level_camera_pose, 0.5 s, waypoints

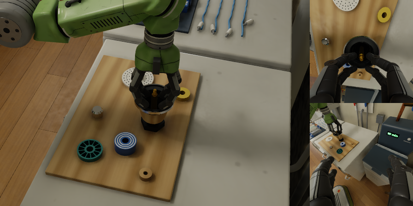R -231 539 298, 67 61 41, 45 10 -89, 126, tips 18 -74 147, 18 74 147, -18 74 147, -18 -74 147. L 32 690 699, -1 100 -7, 100 1 -7, 21, tips 18 18 147, 18 -18 147, -18 -18 146, -18 18 146. Base. Camera 807, 3 71 70, 100 -5 0
R442635324567561541545510411126t500500500i500500500m500500500r500500500 L508673425499600493600501493021t500500500i500500500m500500500r500500500 B500500500

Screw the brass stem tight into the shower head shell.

L511672426505600494573501568012t500495500i500505500m500504500r500495500
